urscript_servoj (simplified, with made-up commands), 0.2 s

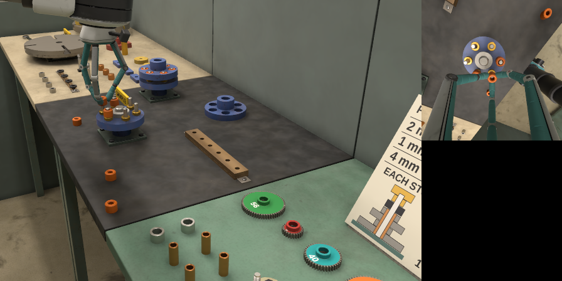R joints 81 22 -93 112 82 -88 -89, 474 40 101, -3 0 -100, -100 0 3, 15, tips 0 -13 197, 13 8 198, -11 8 198. Torso joints 436. Base. Camera 178 -1050 524, 44 78 -44, 88 -48 1
servoj([1.4170, 0.3800, -1.6153, 1.9561, 1.4237, -1.5296, -1.5615])
rq_move(232)
set_thumb([0.000, -0.013, 0.197])
set_index([0.013, 0.008, 0.198])
set_middle([-0.011, 0.008, 0.198])
set_torso([0.436])
set_base([0.000, 0.000, 0.0000])

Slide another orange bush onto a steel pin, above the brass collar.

servoj([1.4125, 0.3804, -1.6200, 1.9545, 1.4206, -1.5268, -1.5628])
rq_move(183)
set_thumb([0.000, 0.018, 0.184])
set_index([-0.033, -0.018, 0.170])
set_middle([0.032, -0.019, 0.170])
set_base([0.000, 0.000, -0.0001])
